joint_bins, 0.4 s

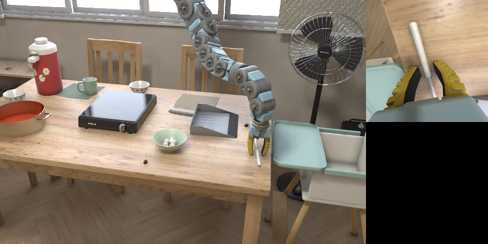R joints -62 14 14 13 20 -32 38, 551 405 8, 0 0 -100, 12 -99 0, 33. Torso joints 314. Base. Camera 1860 350 819, -87 -18 -46, -20 98 0

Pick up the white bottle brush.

128 129 128 126 127 129 127 89 128 128 128 128
